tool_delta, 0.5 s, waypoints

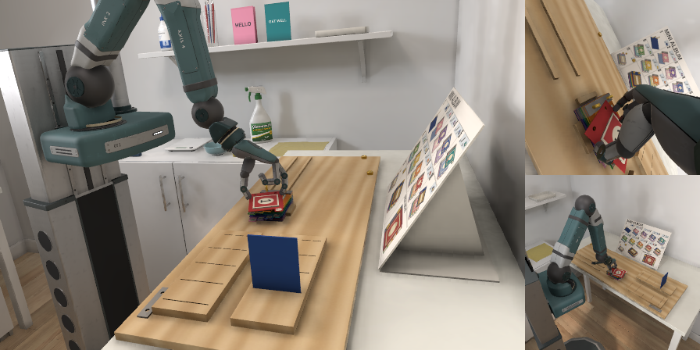R -24 355 934, 2 97 -22, 100 -2 1, 45, tips 14 6 121, 15 88 121, 6 44 74. Base. Camera 414, -3 31 95, 100 9 0

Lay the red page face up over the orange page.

R501501505500500500484t501507498i501491496m500500497 B500500500
